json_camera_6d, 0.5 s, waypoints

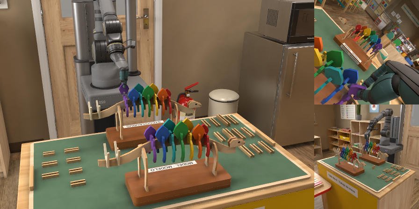R -123 -74 1244, 0 92 38, 31 36 -88, 0, tips 13 32 105, 13 46 106, 5 37 56. Base. Camera 653, 0 -92 -39
{"arm": {"position": [-0.123, -0.074, 1.244], "rotation": [0.952, -0.115, 0.283, 0.305, 0.363, -0.880], "gripper": 0.000, "thumb": [0.013, 0.032, 0.105], "index": [0.013, 0.046, 0.106], "middle": [0.005, 0.037, 0.056]}, "base": [0.000, 0.000, 0.000]}

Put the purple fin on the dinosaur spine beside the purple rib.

{"arm": {"position": [-0.122, -0.068, 1.246], "rotation": [0.962, -0.109, 0.251, 0.273, 0.333, -0.903], "gripper": 0.000, "thumb": [0.013, 0.037, 0.103], "index": [0.014, 0.040, 0.104], "middle": [0.005, 0.037, 0.056]}, "base": [0.000, 0.000, 0.000]}
